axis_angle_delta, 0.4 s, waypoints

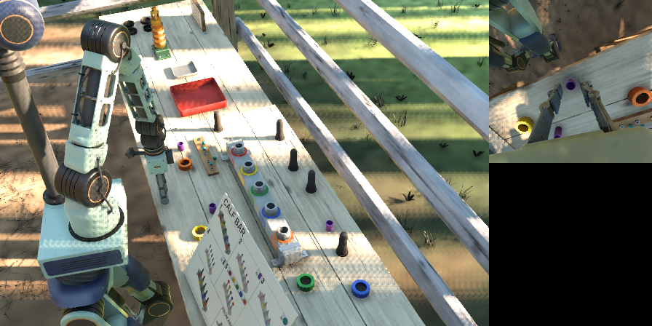R 208 241 46, 0 0 -100, 0 100 0, 42. Base. Camera 291 -1075 1268, 11 75 -65, 98 -19 -5

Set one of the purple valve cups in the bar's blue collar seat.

position: 0.0 0.0 -0.1; rotation: 0.40 -0.48 0.78 0.1; gripper: 2.0
